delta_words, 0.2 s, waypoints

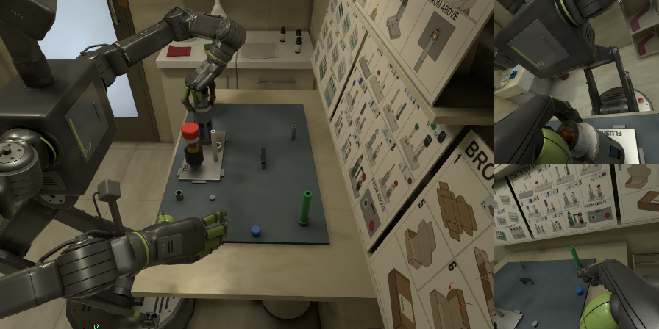R -109 494 398, 1 57 82, 100 1 -2, 96, tips 15 -12 123, 21 106 124, 4 106 125, -13 107 122, -28 104 102. L -142 515 846, 0 100 0, 87 0 48, 48, tips 15 -13 124, 24 -77 125, 6 -76 125, -10 -40 60, -21 -40 55. Base. Camera 674, 0 67 74, 100 0 0

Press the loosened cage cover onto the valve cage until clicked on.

R right 0t500500500 L right 1 down 4 away 1 tipaway 0 close 15t501483498i499509499m500510498r500500497l500500499 B500500500
